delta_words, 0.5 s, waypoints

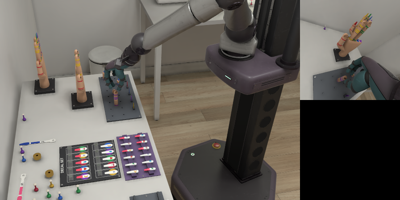R -124 769 1158, 0 100 0, -84 0 54, 20, tips 15 30 124, 23 64 125, 6 64 125, -10 40 66, -21 39 59. Base. Camera 1629, 1 58 81, 100 -1 0

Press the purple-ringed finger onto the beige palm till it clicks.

R left 1 down 22 cw 3 close 1t500499500i500500500m500500500r500500500l500500500
